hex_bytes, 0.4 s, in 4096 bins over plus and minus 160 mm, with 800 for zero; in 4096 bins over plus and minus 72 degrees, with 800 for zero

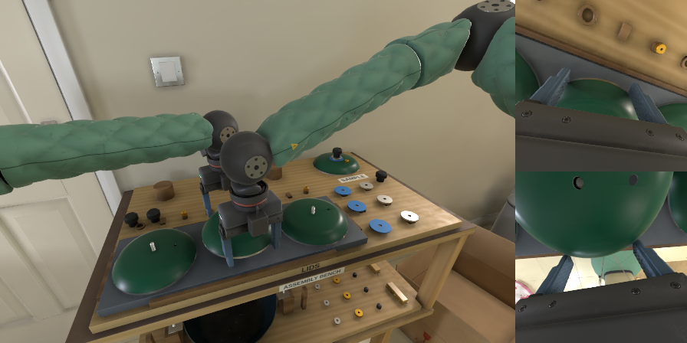R -25 372 351, 0 100 -2, 91 1 41, 91. L -94 371 505, -1 100 2, 91 0 41, 90. Base. Camera 455, -2 47 88, 100 4 0

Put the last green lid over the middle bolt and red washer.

8068038728008008002E68038018728008008002F5800800800
